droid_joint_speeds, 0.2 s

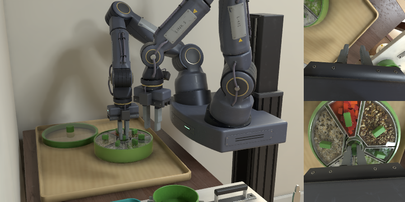R joints 1 54 29 112 -66 48 -12, 390 -50 73, 0 0 -100, -100 2 0, 11. L joints -34 19 -31 122 -15 44 50, 362 200 195, 0 0 -100, -57 82 0, 28. Torso joints 522. Base. Camera 728 1247 595, -32 -91 -28, -94 33 -1

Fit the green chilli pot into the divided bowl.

[0.01, 0.00, 0.01, -0.01, 0.02, 0.01, -0.02, 0.74, 0.00, 0.00, 0.00, 0.00, 0.00, 0.00, 0.00, 0.74, 0.000, 0.000, 0.000, 0.00]
